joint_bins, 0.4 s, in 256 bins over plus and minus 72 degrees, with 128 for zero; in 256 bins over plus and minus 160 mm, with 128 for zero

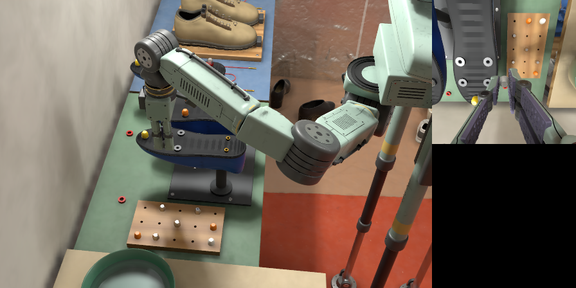R joints -68 110 75 96 -112 -102 -34, 693 135 990, 0 1 -100, -2 100 1, 14. Torso joints 600. Base. Camera 467 1027 1869, 9 -71 -70, -99 -12 0

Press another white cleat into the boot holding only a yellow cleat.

144 131 130 125 125 129 115 0 128 128 128 128
